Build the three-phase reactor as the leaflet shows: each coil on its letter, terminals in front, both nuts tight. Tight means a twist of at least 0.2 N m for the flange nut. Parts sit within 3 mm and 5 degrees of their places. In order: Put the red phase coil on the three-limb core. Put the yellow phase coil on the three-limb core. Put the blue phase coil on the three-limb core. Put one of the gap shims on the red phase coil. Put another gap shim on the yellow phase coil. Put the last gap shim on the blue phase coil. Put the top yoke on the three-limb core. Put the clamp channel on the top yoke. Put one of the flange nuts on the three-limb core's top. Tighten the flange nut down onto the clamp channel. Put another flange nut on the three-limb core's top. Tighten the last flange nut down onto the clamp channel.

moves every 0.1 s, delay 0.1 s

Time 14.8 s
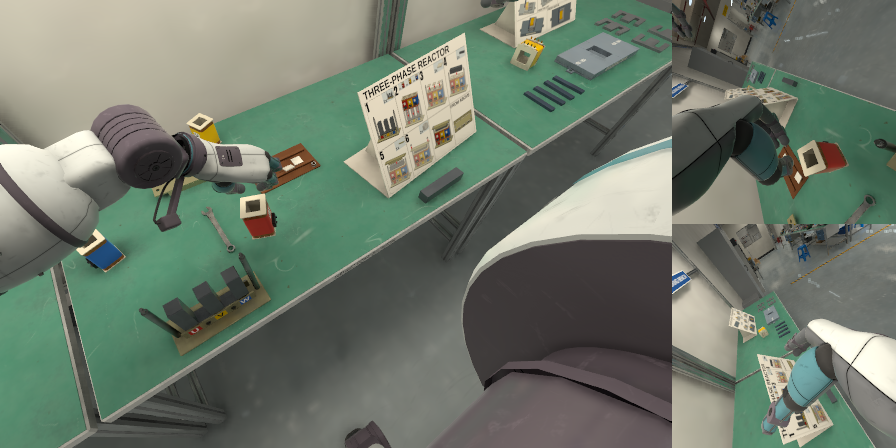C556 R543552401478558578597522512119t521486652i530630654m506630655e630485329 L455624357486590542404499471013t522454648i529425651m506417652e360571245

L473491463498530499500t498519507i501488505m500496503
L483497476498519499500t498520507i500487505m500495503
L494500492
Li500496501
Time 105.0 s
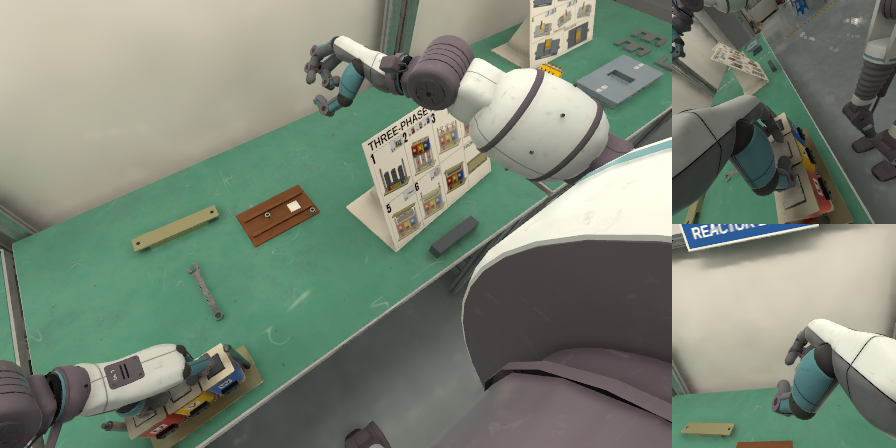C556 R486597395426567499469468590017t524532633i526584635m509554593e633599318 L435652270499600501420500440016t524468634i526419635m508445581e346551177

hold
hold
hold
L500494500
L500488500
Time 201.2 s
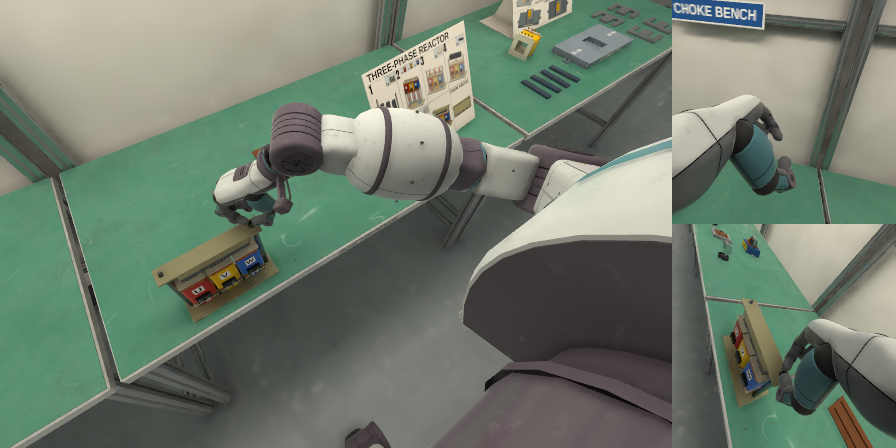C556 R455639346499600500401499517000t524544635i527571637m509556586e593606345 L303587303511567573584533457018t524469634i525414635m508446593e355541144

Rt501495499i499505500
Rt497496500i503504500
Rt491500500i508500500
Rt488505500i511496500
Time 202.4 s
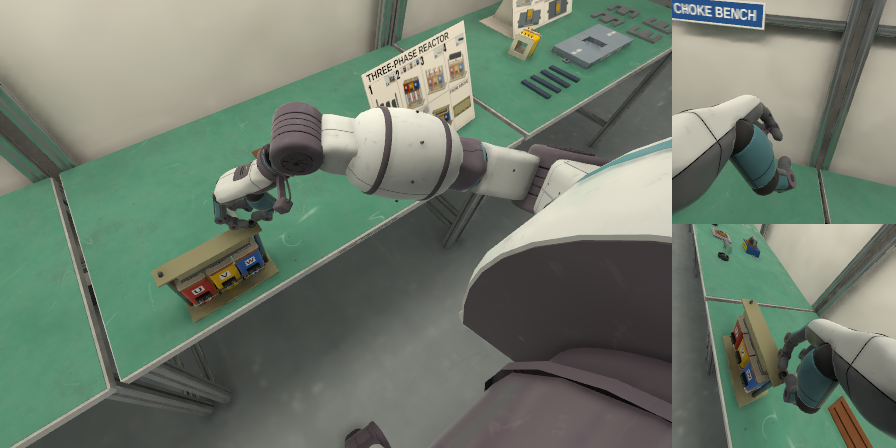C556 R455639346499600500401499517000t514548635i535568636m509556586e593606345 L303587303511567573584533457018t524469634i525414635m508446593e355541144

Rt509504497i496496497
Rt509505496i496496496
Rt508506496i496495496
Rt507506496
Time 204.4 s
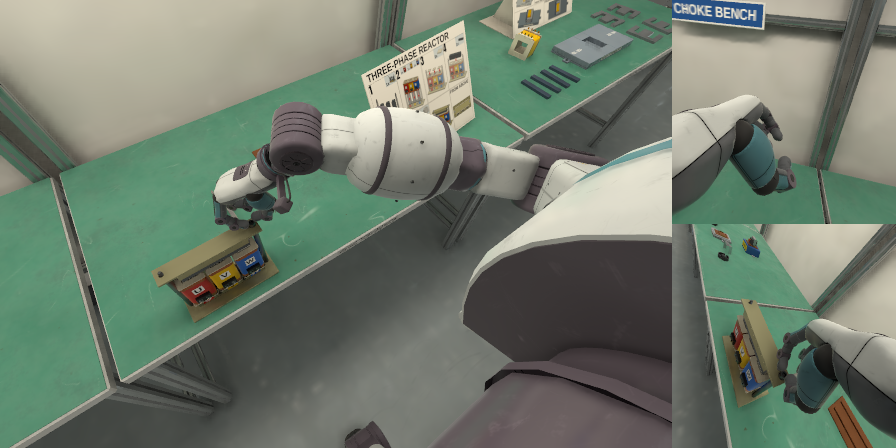C556 R455639346499600500401499517000t514548635i535567636m509556586e593606345 L303587303511567573584533457018t524469634i525414635m508446593e355541144

Rt509504497i495496497
Rt509505497i495495497
Rt508506496i496495497
Rt507507496
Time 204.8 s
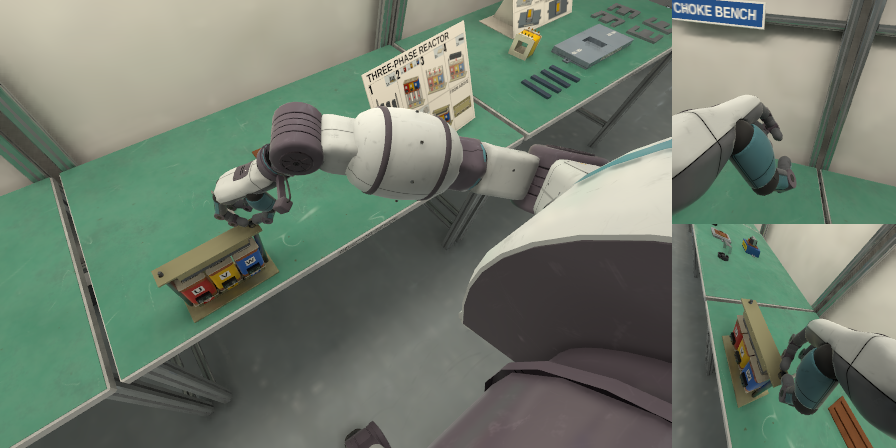C556 R455639346499600500401499517000t520545635i530570637m509556586e593606345 L303587303511567573584533457018t524469634i525414635m508446593e355541144

Rt506507496
Rt502499499i499502499
Rt502496499i499505499
Rt500495499
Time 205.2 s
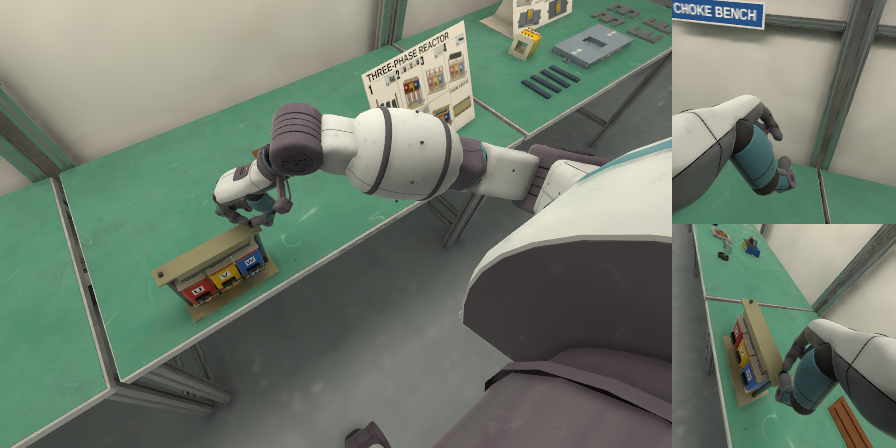C556 R455639346499600500401499517000t524544635i527571637m509556586e593606345 L303587303511567573584533457018t524469634i525414635m508446593e355541144

Rt495497500i503503500
Rt490501500i508499500
Rt487505500i511495500
Rt491507500i509494500
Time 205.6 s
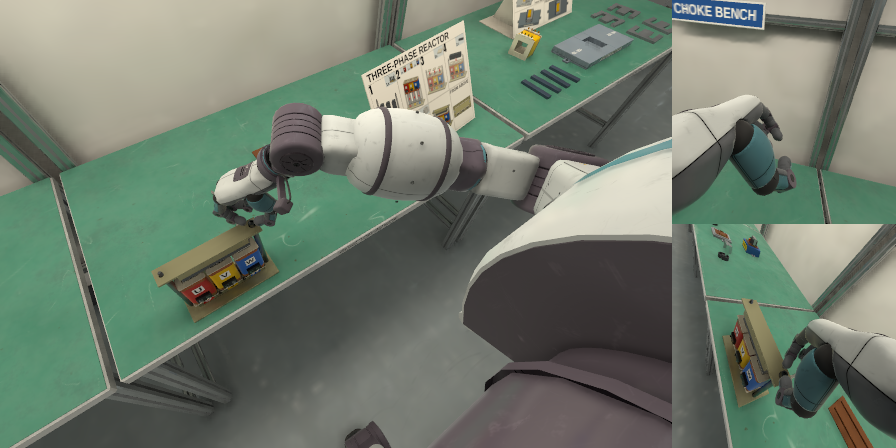C556 R455639346499600500401499517004t521541634i530575636m509556586e593606345 L303587303511567573584533457018t524469634i525414635m508446593e355541144

Rt497507499i504494499
Rt503508499i497493499
Rt507508498i495492497
Rt507505499i495494498
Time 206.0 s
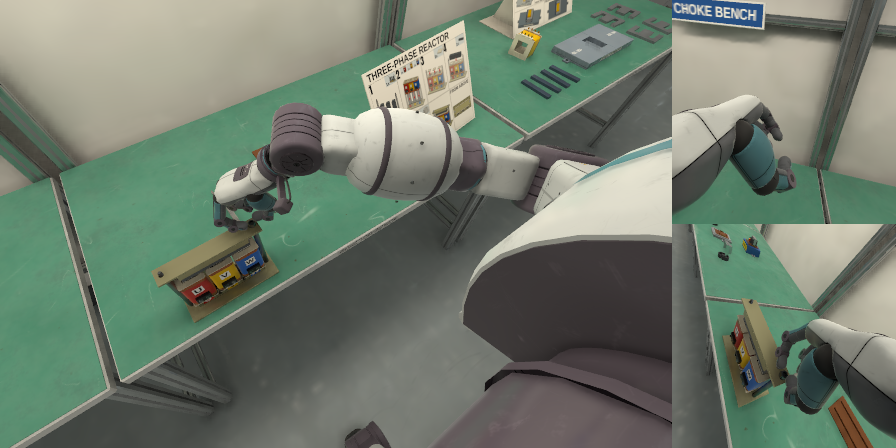C556 R455639346499600500401499517000t513548634i538568635m509556586e593606345 L303587303511567573584533457018t524469634i525414635m508446593e355541144

Ri497496498
Rt507504498i496496498
Rt508504497i496496497
Rt509504497i496496497
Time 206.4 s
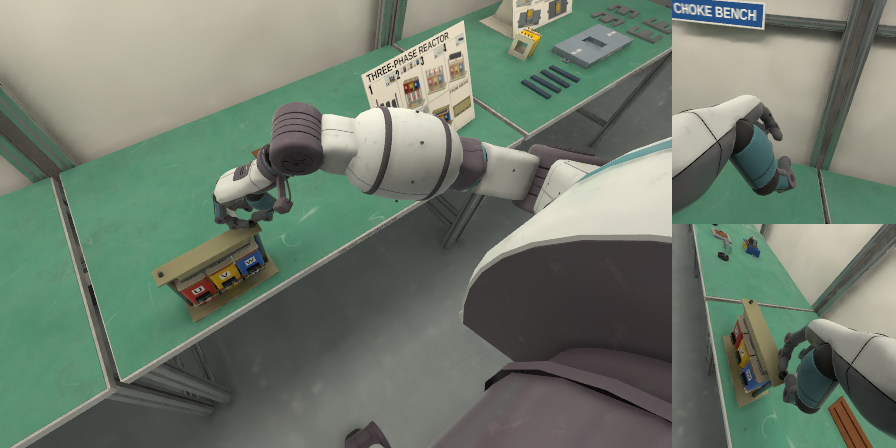C556 R455639346499600500401499517000t514548635i535568637m509556586e593606345 L303587303511567573584533457018t524469634i525414635m508446593e355541144

Rt509505496i496496496
Rt508506496i496495496
Rt507506496
Rt506507496
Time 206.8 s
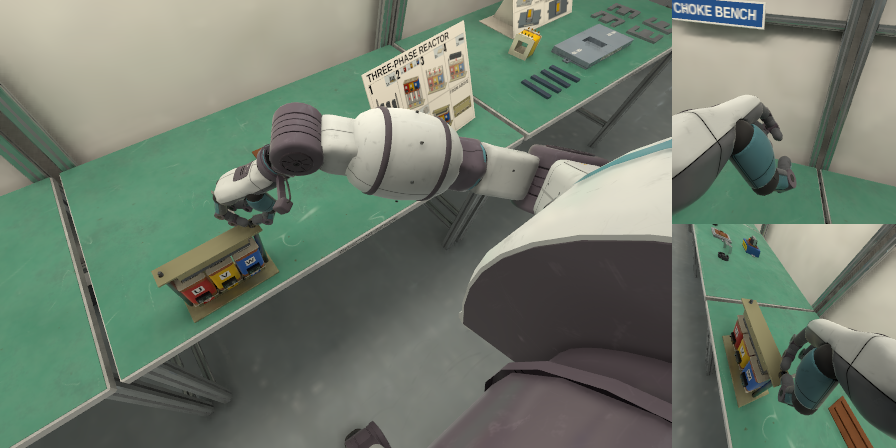C556 R455639346499600500401499517000t521545635i530571637m509556586e593606345 L303587303511567573584533457018t524469634i525414635m508446593e355541144

Rt503499499i499501499
Rt502497499i499504500
Rt501495499i499505500
R500500500t497496500i501504500
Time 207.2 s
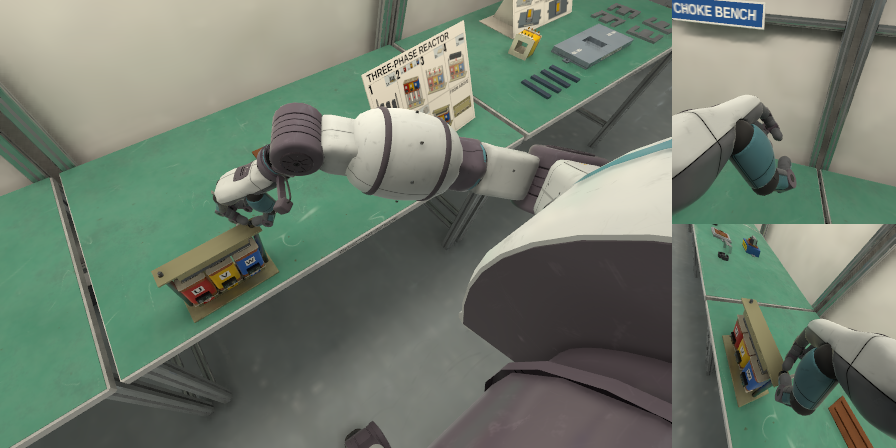C556 R455640346499600500401499517000t525544634i527572636m509556586e593606345 L303587303511567573584533457018t524469634i525414635m508446593e355541144

Rt492499500i506501500
Rt488504500i510497500
Rt489506500i511494500
Rt494507500i506493500
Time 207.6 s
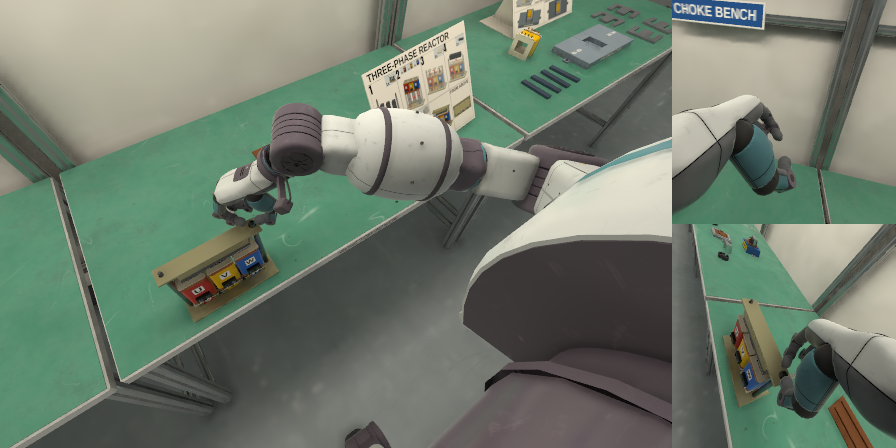C556 R455640346499600500401499517004t518541634i532575636m509556586e593606345 L303587303511567573584533457018t524469634i525414635m508446593e355541144

Rt501507499i500493498
Rt506508498i495492497
Rt507508498i495493497
Rt506505499i496496499
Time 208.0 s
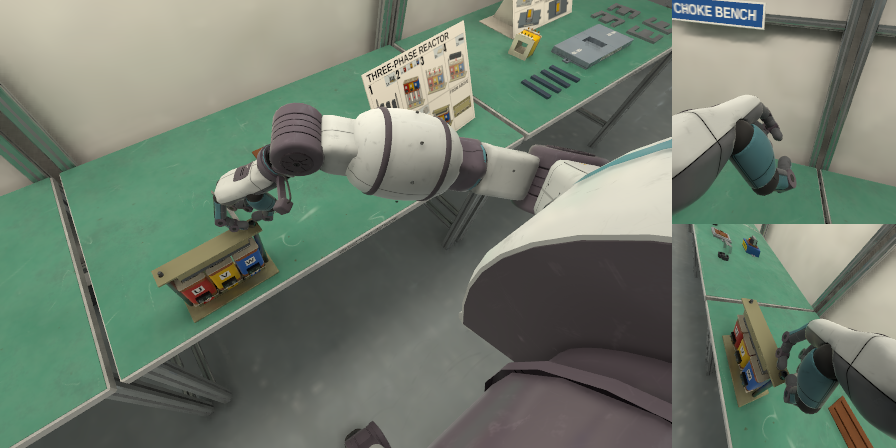C556 R455640346499600500401499517000t513549634i537567635m509556586e593606345 L303587303511567573584533457018t524469634i525414635m508446593e355541144

Rt507504498
Rt508504497i496496497
Rt509504497i496496497
Rt509505496i496496496
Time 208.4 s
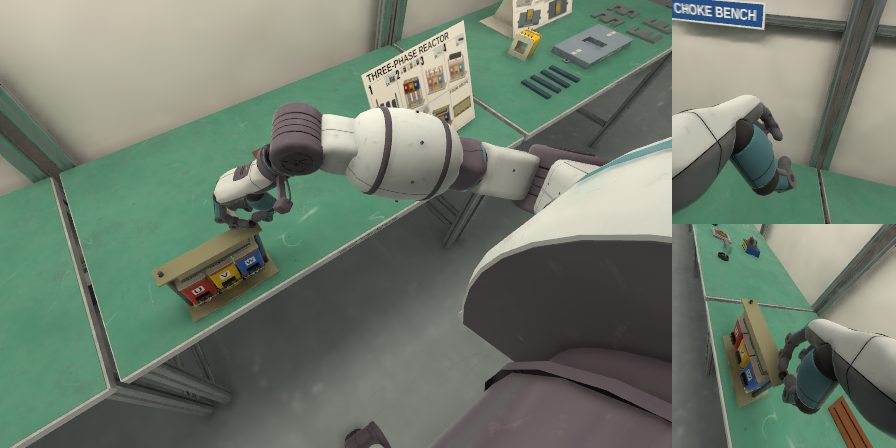C556 R455639346499600500401499517000t515547635i534568637m509556586e593606345 L303587303511567573584533457018t524469634i525414635m508446593e355541144

Rt508506496i496495496
Rt507506496i496495496
hold
Rt506507496i500494497
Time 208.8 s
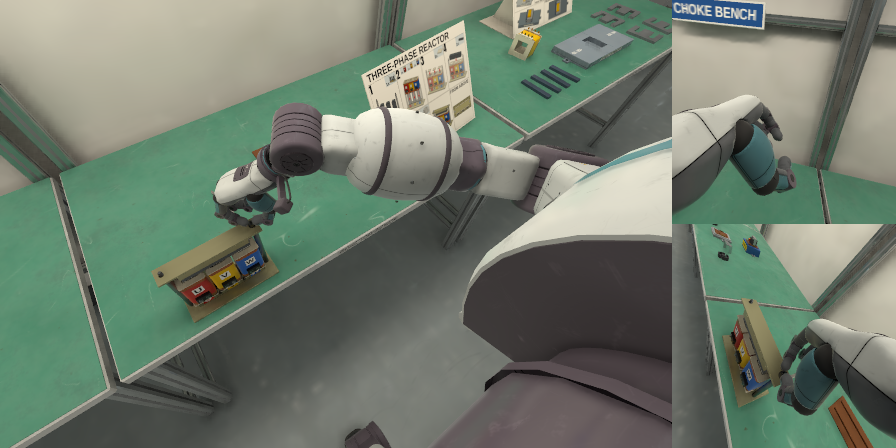C556 R455639346499600500401499517000t522545635i528571637m509556586e593606345 L303587303511567573584533457018t524469634i525414635m508446593e355541144

Rt502498499i500502500
Rt501495499i499505500
Rt499495500i500505500
Rt494497500i504503500
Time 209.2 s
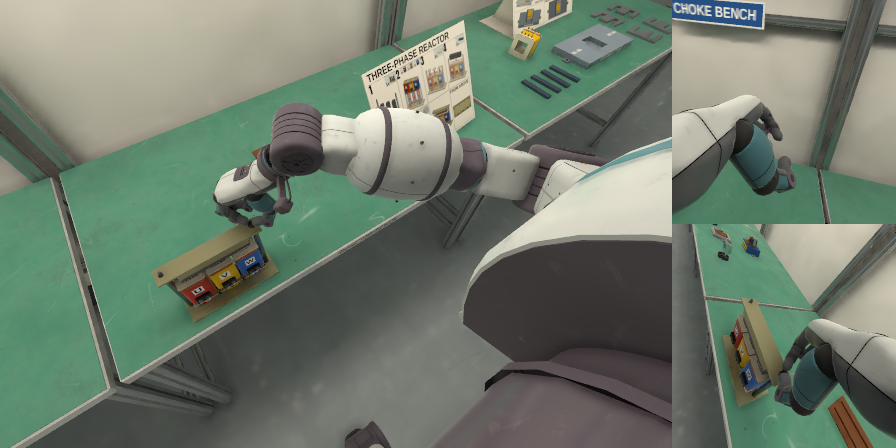C556 R455640346499600500401499517001t525543634i527572636m509556586e593606345 L303587303511567573584533457018t524469634i525414635m508446593e355541144

Rt490502500i510498500
Rt488506500i511495500
Rt492507500i508494500
Rt498507500i502493499
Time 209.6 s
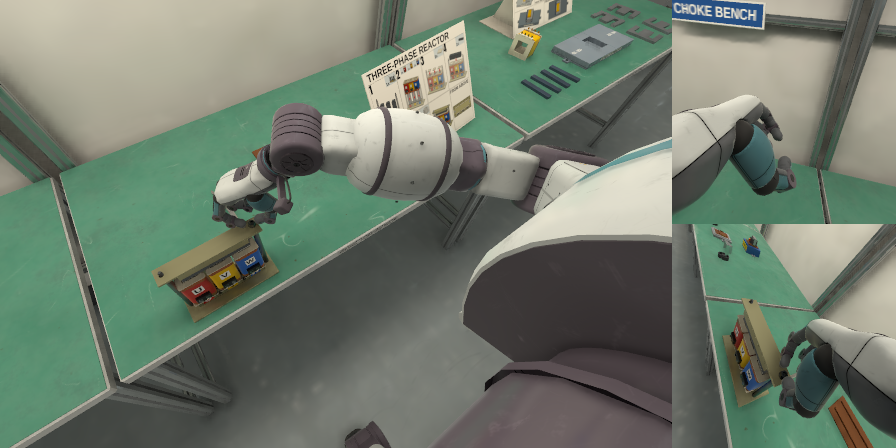C556 R455640346499600500401499517002t516542634i536573636m509556586e593606345 L303587303511567573584533457018t524469634i525414635m508446593e355541144

Rt504508499i496492498
Rt506508498i494492497
Rt507505499
Rt507504498i497496498
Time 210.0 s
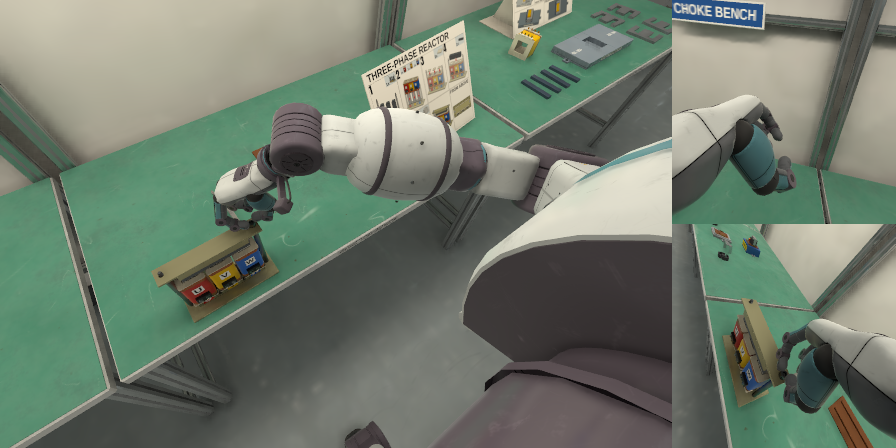C556 R455639346499600500401499517000t513549634i536567636m509556586e593606345 L303587303511567573584533457018t524469634i525414635m508446593e355541144

Rt508504497i497496497
Rt508504497i496496497
Rt508505496i495496496
Rt508505496
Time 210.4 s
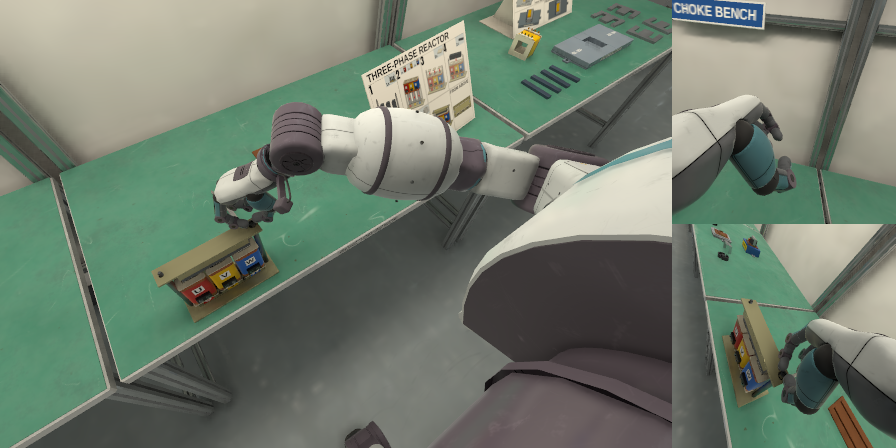C556 R455639346499600500401499517000t517546635i534569637m509556586e593606345 L303587303511567573584533457018t524469634i525414635m508446593e355541144

Rt507506496i496495496
Rt507506496
Ri499494497
Rt503499499i499501499
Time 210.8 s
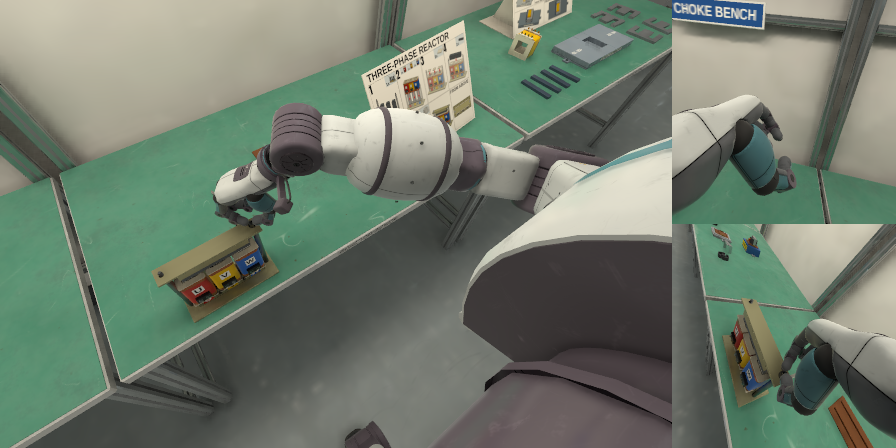C556 R455640346499600500401499517000t522544635i527571637m509556586e593606345 L303587303511567573584533457018t524469634i525414635m508446593e355541144

Rt502496499i500505499
Rt500495500i499505500
Rt496496500i502504500
R500501500t491500500i507500500
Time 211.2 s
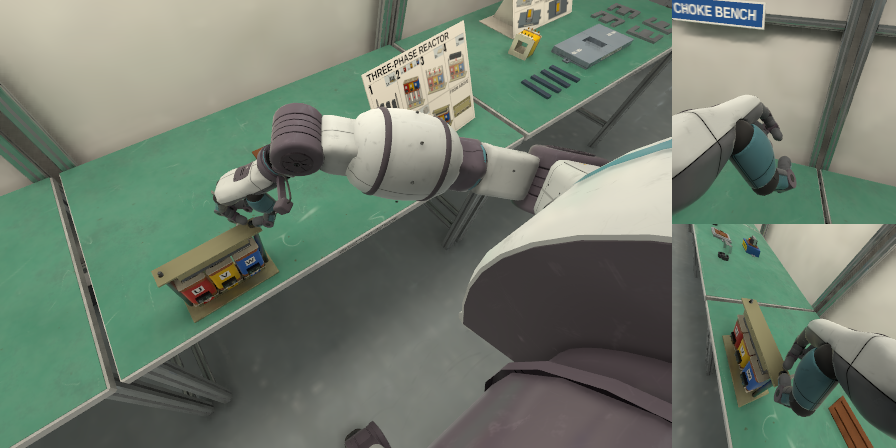C556 R455640346499600500401499517003t525541634i527575636m509556586e593606345 L303587303511567573584533457018t524469634i525414635m508446593e355541144

Rt488505500i511496500
Rt489507500i510494500
Rt495507500i504493500
Rt502507499i498493499
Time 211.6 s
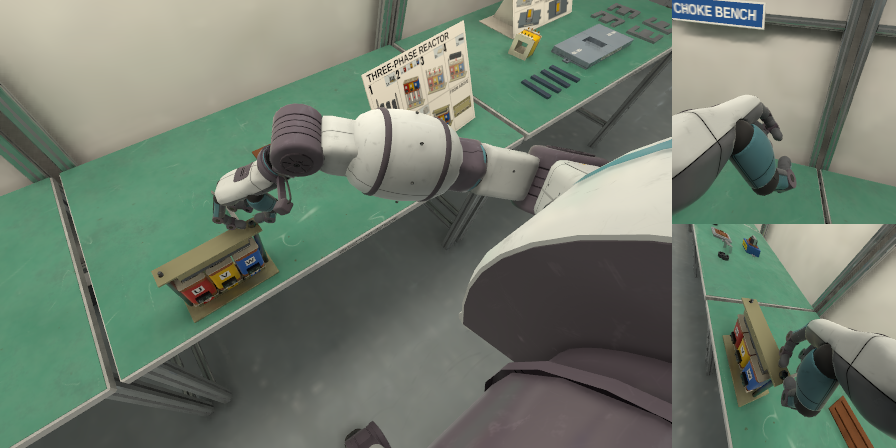C556 R455640346499600500401499517000t513544634i537572636m509556586e593606345 L303587303511567573584533457018t524469634i525414635m508446593e355541144

Rt507508498i495492497
Rt508506499i496494498
hold
Rt507504498i496496498
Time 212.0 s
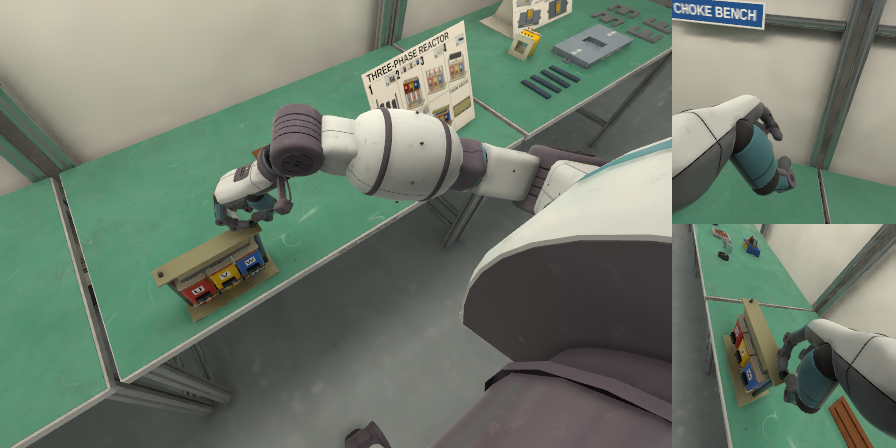C556 R455640346499600500401499517000t513549634i536567636m509556586e593606345 L303587303511567573584533457018t524469634i525414635m508446593e355541144

Rt508504497i496496497
Rt508504497i495496497
Rt509505496i496495496
Rt508506496i496495496
